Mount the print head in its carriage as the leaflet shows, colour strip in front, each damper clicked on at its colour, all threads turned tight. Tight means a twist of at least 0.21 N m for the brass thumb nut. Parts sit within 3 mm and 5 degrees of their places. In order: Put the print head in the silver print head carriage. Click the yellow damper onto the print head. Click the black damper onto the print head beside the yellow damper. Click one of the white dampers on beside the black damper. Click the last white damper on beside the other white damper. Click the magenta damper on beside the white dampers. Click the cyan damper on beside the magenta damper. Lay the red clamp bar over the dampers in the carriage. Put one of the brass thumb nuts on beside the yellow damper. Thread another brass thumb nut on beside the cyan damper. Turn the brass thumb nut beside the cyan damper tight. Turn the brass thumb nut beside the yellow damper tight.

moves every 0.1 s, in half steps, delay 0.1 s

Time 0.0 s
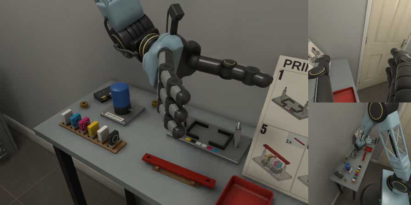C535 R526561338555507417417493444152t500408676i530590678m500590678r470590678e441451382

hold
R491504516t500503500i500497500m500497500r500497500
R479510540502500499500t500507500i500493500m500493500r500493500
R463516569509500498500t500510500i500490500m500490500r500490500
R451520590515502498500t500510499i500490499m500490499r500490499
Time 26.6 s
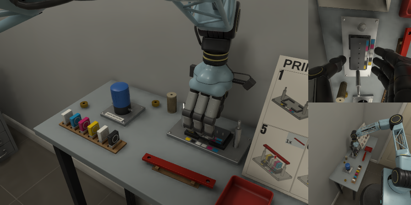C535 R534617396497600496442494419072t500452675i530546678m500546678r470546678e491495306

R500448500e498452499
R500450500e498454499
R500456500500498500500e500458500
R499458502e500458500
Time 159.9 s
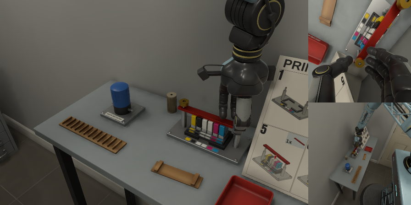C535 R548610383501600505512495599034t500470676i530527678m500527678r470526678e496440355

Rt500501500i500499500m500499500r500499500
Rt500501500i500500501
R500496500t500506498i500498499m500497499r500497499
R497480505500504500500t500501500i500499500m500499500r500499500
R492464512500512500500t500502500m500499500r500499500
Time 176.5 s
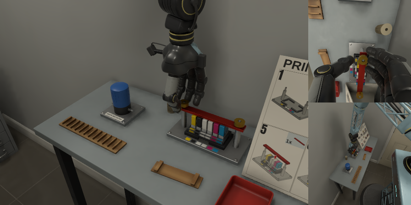C535 R522609401500600501558499581031t500473676i530530679m500527678r470525678e485431381

R532500503m500498500
R512500516i500495499
Ri500499500
hold
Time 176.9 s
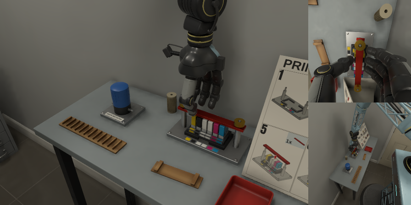C535 R526609402500600500559500581029t500473676i530524678m500525678r470525678e486433381

hold
R508498510
R508496523498498499500
R477496537
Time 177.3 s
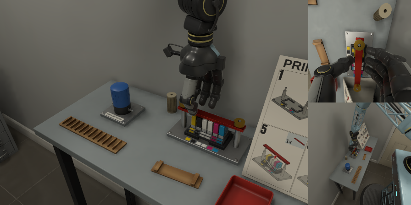C535 R527609403500600500558500581029t500473676i530524678m500525678r470525678e486433383

R440498552500500500500
R422498558
R418500559
R433504519t500507499
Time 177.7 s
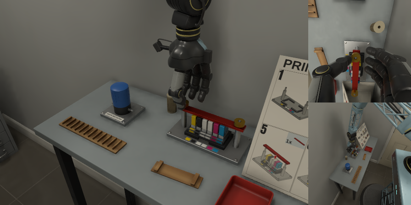C535 R515608413500600500558500581033t500469677i530525678m500525678r470525678e479430393

R457502466t500503499
R508498438
R555500436
R578504434r500491499
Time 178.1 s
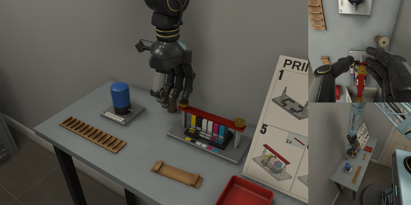C535 R512608406501600500557499582032t500473676i530525678m500529679r470530679e481429388

R581504439m500496499r500493499
R565502480t500499500m500491498r500498500
R545502525
R495502557i500495499m500499500
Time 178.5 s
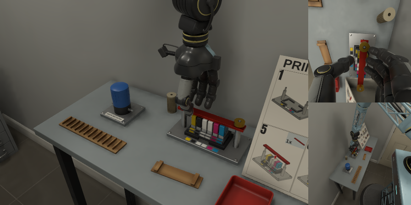C535 R526608401500600501558500581029t500473676i530527679m500525678r470524678e486432381

R446500562i500499499
R422498558
R418500557t500503500
R435504520t500506499
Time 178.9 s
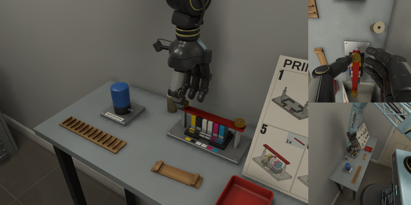C535 R515608413500600500558500581032t500469676i530525678m500525678r470524678e479430393

R457502468t500503500i500500501
R508498438t500501500
R555500436
R578504432r500491498
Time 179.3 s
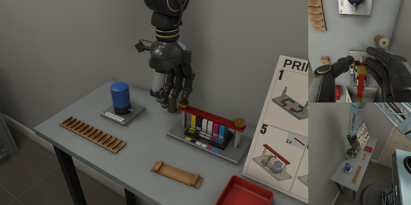C535 R511608408501600500557499582029t500473676i530525678m500525678r470533680e481429388

R581504439r500493499
R568504479m500492498r500498500
R548504523i500493498m500497499
R495502557r500501500
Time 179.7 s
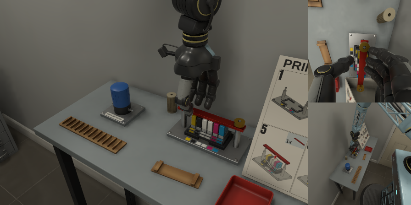C535 R526609402500600501558500581029t500473676i530526678m500525678r470524678e486433381

R446498562
R422498560
R418500559
R435504520t500506499
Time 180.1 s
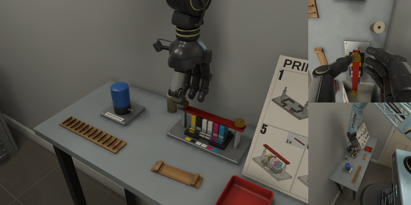C535 R513608414500600500558500581031t500471676i530525678m500525678r470525678e479430393

R457502466t500502499
R506498438t500501500
R555500436
R580504435r500491498
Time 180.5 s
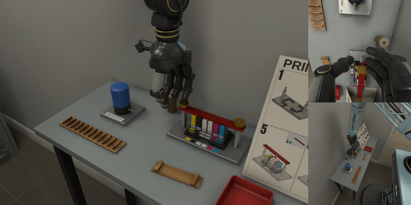C535 R510608408501600500557499582029t500473676i530525678m500525678r470533680e481429388

R583504439r500493499
R568504479r500498500
R548504523i500495500e503524519
R494506559r500501500
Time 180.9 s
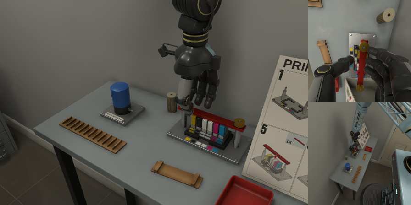C535 R526608401500600501558499581029t500473676i530526678m500525678r470524678e486433381

R446500562
R423496556i500500501
R412500559i500501500
R427508526
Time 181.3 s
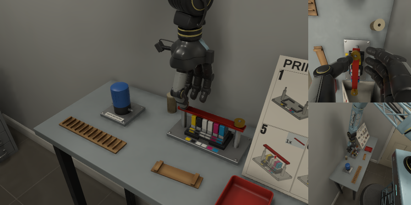C535 R515608412500600500558500582031t500471676i530525678m500525678r470525678e479430393

R454504469
R509498436
R557498435
R578502434r500490498
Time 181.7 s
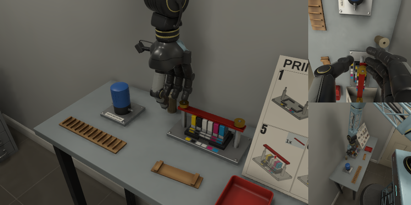C535 R511608407501600500557499582029t500473676i530525678m500525678r470534680e481429388

R581502437500500500500m500498500r500492498
R558508470499492502500m500494500r500498500
R541506503499482498500i500498501m500497500
R515508514499474496500i500497501m500499500
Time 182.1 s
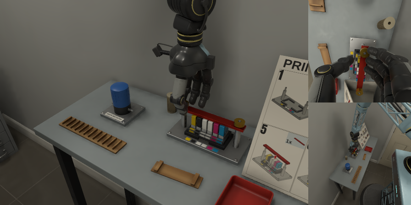C535 R523608402500600502552499585029t500473676i530527678m500525678r470524678e487432379

R477506525501468496500i500497500
R461500523503466497500i500497500
R464502517502464499500
R474504512502464499500i500499500
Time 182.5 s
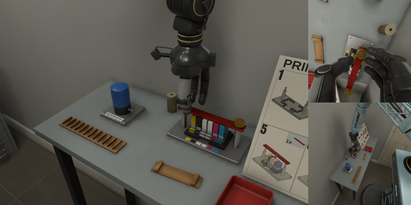C535 R518609406501600503530497595029t500473676i530524678m500525678r470525678e486431380

R482504505502468499500i500501500m500499500
R487502501502480499500
hold
R502500499
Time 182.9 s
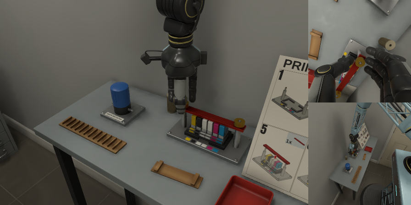C535 R515610407501600505511495599029t500473676i530525678m500525678r470525678e486431379

hold
Rt500511499i500492500m500492500r500492500
Rt500523491i500486495m500486495r500486495
Rt500526488i500486495m500501500r500486495
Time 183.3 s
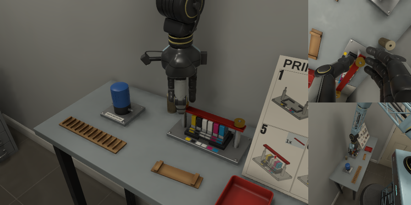C535 R515610407501600505512495599019t500480675i530518677m500522678r470518677e486431379

Rt500525487i500486495m500493501r500487495
Rt500525486i500489497m500485495r500489497
R504496507500500500500t500524485i500490497m500483494r500490497
Rt500524485r500489496
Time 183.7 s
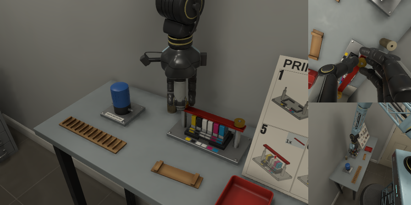C535 R515610406501600505512495599016t500487671i530504672m500526680r470509674e487431378

Rt500523485r500487494
Rt500522483r500487493
Rr500495497
hold
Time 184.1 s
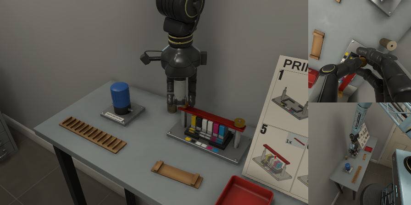C535 R515610405500600504512496599010t500494666i530500671m500527680r470496668e486431379

R505502512
hold
R505500512502502499500
R505502514502514499500
R506502516502526501500
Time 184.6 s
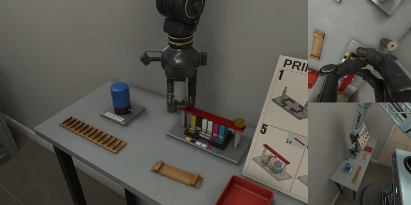C535 R515610405501600505517495598011t500494666i530500671m500528679r470495668e486431379

R506502516502532501500
R506502516501534498500
R508502515501536498500
R508502515502536499500r500505503
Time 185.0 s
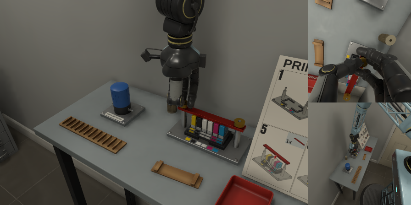C535 R514610406501600504537496593010t500495665i530500671m500528679r470495668e485431382

R510502515502534499500
R511504513501534498500
R502502501500494500500r500501501
hold
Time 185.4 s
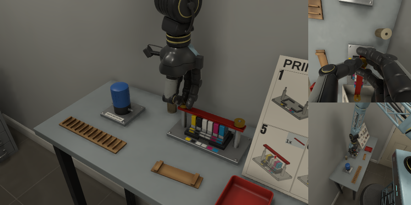C535 R514610407501600503556497583010t500495664i530500671m500528679r470500670e484430384

Rt500519486
Rt500519485r500501501
hold
R505500503500504500500
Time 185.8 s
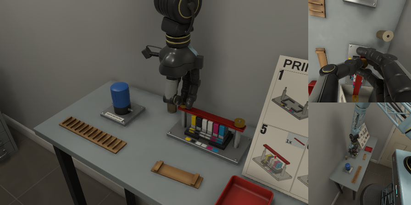C535 R513610406501600504549496587009t500497664i530500671m500529679r470499670e484430383

R505500503500514500500
R505500505501524498500
R504500507501528498500
R506500508500526500500t500519485r500501500
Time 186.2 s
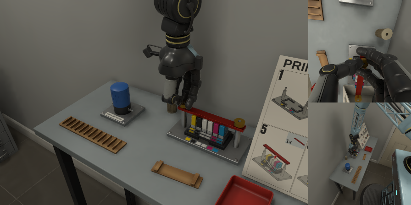C535 R513610406501600504558496581009t500497663i530500671m500529680r470500671e483430386

R507500506500518500500t500519484
hold
Rt500520483
Rr500502501
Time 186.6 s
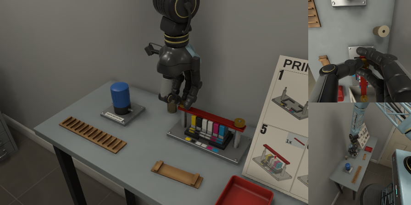C535 R513610407501600503565497576010t500497663i530500671m500530680r470500670e483430387

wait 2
Rt500511492m500489497r500500501
Rt500500501m500499500r500499500
Rt500499500i500501500m500501500r500501500
Rr500502500
Rt500500499i500502500m500501500r500503500
R502496501t500499500i500503501m500501500r500504501
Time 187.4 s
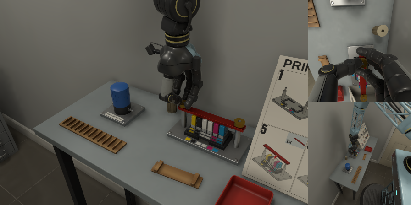C535 R514610407502600503566496575014t500494665i530501671m500531680r470500670e483430387

R500478500t500495502i500507502m500504500r500509503
R493454496501500498500t500480508i500519505m500506499r500521506
R471436484505500491500t500474509i500526505m500508499r500526506
R448428471509500482500t500473508i500526505m500509499r500523505
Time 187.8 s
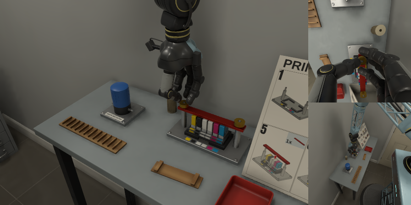C535 R513603407503600504566495575029t500483669i530513674m500535679r470514674e479421385

R432428461511500474500t500478504i500521502m500510499r500520502
R425432457513500468500t500481502i500517501m500510499r500517501
R422440458512500470500t500484501i500515500m500511499r500516500
R426450461509500473500t500485501i500513501m500511500r500514501
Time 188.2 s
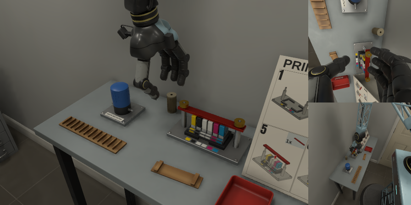C535 R497587397526596514562472573071t500455675i530542678m500549678r470542678e469405382

R442470468507500483500t500486500i500513500m500511500r500513500
R458488478502500492500t500490500i500509500m500508500r500509500
R480498488t500495500i500506500m500504500
Rt500499500m500501500
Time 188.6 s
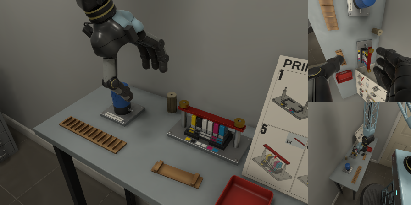C535 R488582392533593517560465572093t500443676i530554678m500559678r470554678e466402382

Rm500498500
hold
R500500500m500497500
hold
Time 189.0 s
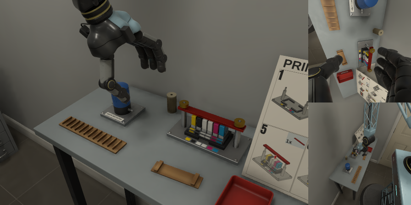C535 R487582392533593517560465572092t500442676i530555678m500558678r470555678e466402382

Rm500498500
hold
hold
hold
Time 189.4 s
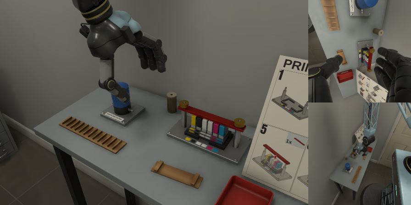C535 R487582392533593517560466572090t500442676i530555678m500556678r470555678e466402382

hold
hold
hold
hold
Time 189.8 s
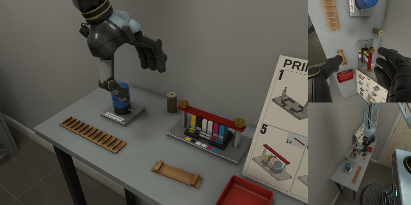C535 R487582392533593517560466572090t500442676i530555678m500556678r470555678e466402382

done
